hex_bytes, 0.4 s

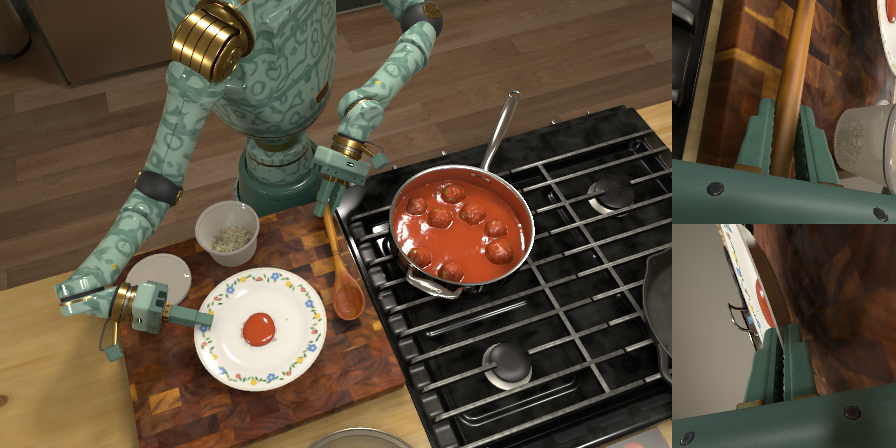R -242 940 410, 95 31 -11, -31 95 5, 3. L -37 959 653, -35 61 -71, -73 -66 -20, 16. Camera 1032, -1 84 54, 100 1 0

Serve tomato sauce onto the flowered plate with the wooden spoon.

80E81F7EE8038147F7FFF7AA7808878048007F8C26
